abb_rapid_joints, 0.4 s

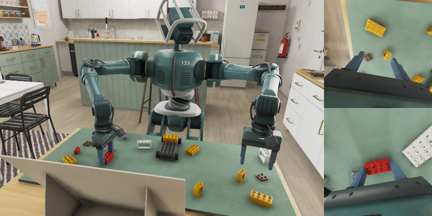R joints 99 30 -119 74 -75 69 -47, 556 -200 28, 0 0 -100, 100 -6 0, 63. L joints 102 42 -113 59 -75 83 6, 581 366 107, -1 1 -100, -15 -99 -1, 77. Torso joints 350. Base. Camera 1256 180 546, -91 -19 -36, -21 98 1
T_ROB_R: MoveAbsJ [98.9,29.6,-118.8,74.2,-75.0,68.7,-46.9], vmax, fine, tool0;
T_ROB_R: g_MoveTo 62.7;
T_ROB_L: MoveAbsJ [102.2,41.6,-112.5,59.2,-75.2,83.3,6.1], vmax, fine, tool0;
T_ROB_L: g_MoveTo 77.4;
Set_torso [350.1];
Set_base [0.0,0.0,0.0];

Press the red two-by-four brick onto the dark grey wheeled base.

T_ROB_R: MoveAbsJ [103.1,29.4,-119.7,76.7,-72.7,70.4,-43.4], vmax, fine, tool0;
T_ROB_R: g_MoveTo 52.0;
Set_base [0.0,-0.1,0.0];
